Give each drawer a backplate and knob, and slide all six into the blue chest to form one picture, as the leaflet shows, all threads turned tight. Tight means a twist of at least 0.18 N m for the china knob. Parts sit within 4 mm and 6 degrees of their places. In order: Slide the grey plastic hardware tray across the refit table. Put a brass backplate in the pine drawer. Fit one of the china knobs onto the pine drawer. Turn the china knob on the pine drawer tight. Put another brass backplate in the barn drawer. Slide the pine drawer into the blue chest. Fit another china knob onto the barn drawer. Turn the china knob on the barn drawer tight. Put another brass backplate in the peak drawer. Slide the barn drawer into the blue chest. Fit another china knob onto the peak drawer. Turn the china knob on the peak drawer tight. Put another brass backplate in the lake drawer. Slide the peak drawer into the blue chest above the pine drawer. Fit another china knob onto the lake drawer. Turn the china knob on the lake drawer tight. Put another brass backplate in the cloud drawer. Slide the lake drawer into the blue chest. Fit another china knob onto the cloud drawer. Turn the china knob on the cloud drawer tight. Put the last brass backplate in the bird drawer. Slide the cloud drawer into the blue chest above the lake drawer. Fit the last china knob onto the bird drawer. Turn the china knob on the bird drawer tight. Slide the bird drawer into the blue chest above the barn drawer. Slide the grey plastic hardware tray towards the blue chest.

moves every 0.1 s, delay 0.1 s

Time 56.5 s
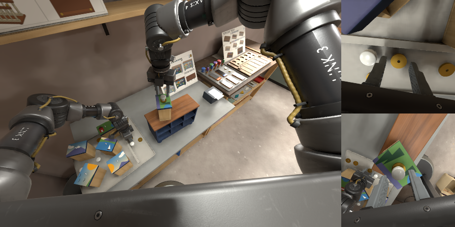C554 R489600349500600500598500479040e540504319 L427692334500600500449500586043e393578307

R501516499 L500507501500500500460
R500511500 L500503500500500500460
R500506500500500500460 L500500500500500500460
hold
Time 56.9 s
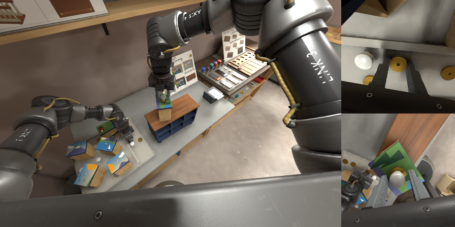C554 R489606349500600500598500479040e540508321 L427694334500600500449500586031e394580307

R500500499 L500500499
hold
R500500499500501500500
R500501499500510500500 L500500500
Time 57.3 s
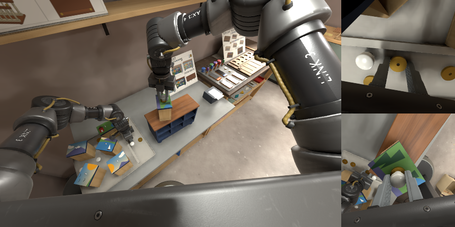C554 R489606349500600500598500479026e540508321 L427695334500600500449500586031e394580307

R500502499500522500500 L500499500
R500503500500539500500 L500493500500498500500
R501503500500552501500 L499484500500494500500
R501503500500560501500 L496468501500485500500
